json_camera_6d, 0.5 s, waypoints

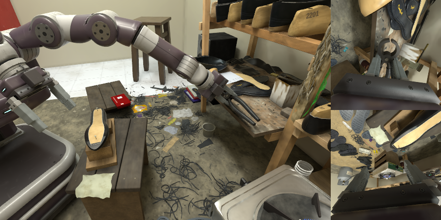R -284 12 481, 57 76 31, 26 -52 82, 94. L 245 -46 705, 79 42 45, 58 -75 -31, 29. Camera 785, -3 -83 -56
{"right": {"position": [-0.284, 0.012, 0.481], "rotation": [-0.781, 0.386, 0.492, 0.257, -0.519, 0.815], "gripper": 0.094}, "left": {"position": [0.245, -0.046, 0.705], "rotation": [-0.203, -0.508, 0.837, 0.581, -0.751, -0.314], "gripper": 0.029}}

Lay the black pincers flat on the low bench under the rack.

{"right": {"position": [-0.284, 0.012, 0.481], "rotation": [-0.780, 0.386, 0.494, 0.259, -0.518, 0.815], "gripper": 0.094}, "left": {"position": [0.259, -0.038, 0.717], "rotation": [-0.202, -0.505, 0.839, 0.585, -0.750, -0.310], "gripper": 0.001}}
